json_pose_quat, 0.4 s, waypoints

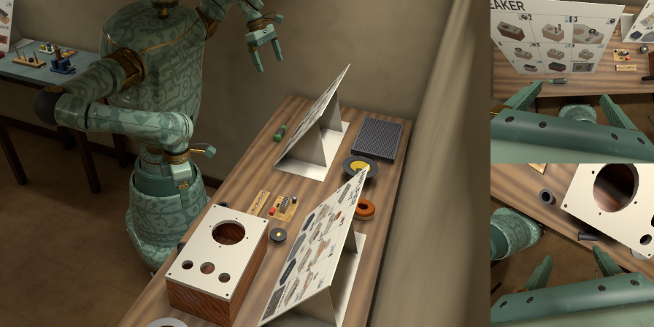R 435 -433 203, 1 0 -100, 73 -68 0, 76. L 410 167 330, 42 -7 -90, -16 -99 0, 110. Base. Camera 972 -1092 963, -36 70 -62, 88 47 0
{"right": {"position": [0.435, -0.433, 0.203], "rotation": [0.000, 0.917, 0.398, 0.003], "gripper": 0.076}, "left": {"position": [0.410, 0.167, 0.330], "rotation": [0.018, 0.972, -0.080, 0.220], "gripper": 0.110}, "base": [0.000, 0.000, 0.000]}

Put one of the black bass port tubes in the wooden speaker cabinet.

{"right": {"position": [0.431, -0.447, 0.163], "rotation": [0.101, 0.770, 0.619, -0.119], "gripper": 0.066}, "left": {"position": [0.409, 0.167, 0.331]}, "base": [0.000, 0.001, -0.001]}
